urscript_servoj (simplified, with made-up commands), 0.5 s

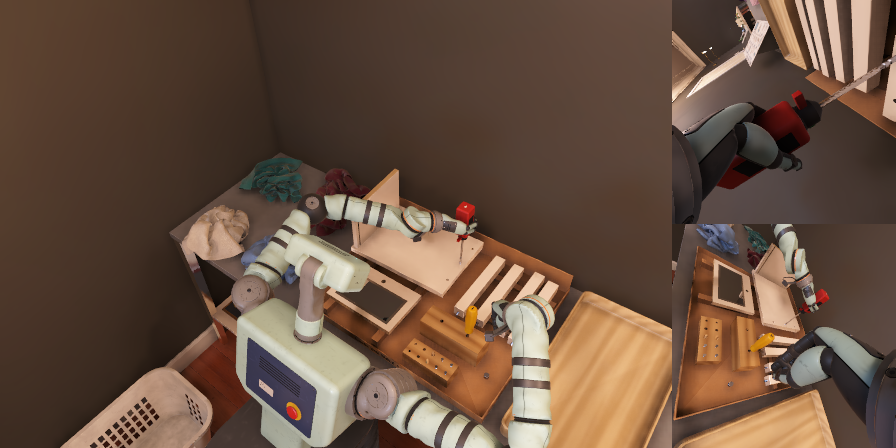R joints 154 121 -99 118 154 -100 19, 399 -343 301, 0 0 -100, 70 71 0, 0, tips 10 34 104, 17 41 105, 4 42 105. L joints 123 38 -97 78 34 -24 16, 738 -71 242, 95 -2 -30, 1 100 -1, 17, tips 8 -17 107, 18 -51 100, 4 -41 98. Torso joints 112. Base. Camera -337 -603 1373, 50 52 -69, 65 -75 -9
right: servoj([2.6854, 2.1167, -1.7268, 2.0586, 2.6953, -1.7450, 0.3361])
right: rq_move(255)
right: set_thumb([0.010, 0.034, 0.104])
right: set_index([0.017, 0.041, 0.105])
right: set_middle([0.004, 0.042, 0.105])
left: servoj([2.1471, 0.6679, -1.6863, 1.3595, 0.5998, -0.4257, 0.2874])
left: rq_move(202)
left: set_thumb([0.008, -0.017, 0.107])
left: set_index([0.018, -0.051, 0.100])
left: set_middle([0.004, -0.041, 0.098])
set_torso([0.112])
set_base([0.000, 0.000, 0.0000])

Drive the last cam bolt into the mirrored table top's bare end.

right: servoj([2.6850, 2.1075, -1.7284, 2.0479, 2.6957, -1.7438, 0.3334])
right: set_thumb([0.009, 0.037, 0.103])
right: set_index([0.018, 0.039, 0.104])
right: set_middle([0.003, 0.040, 0.104])
left: servoj([2.1066, 0.6593, -1.6621, 1.3505, 0.5487, -0.4241, 0.2890])
left: rq_move(249)
left: set_thumb([0.011, -0.039, 0.103])
left: set_index([0.016, -0.029, 0.089])
left: set_middle([0.005, -0.030, 0.089])
set_torso([0.110])
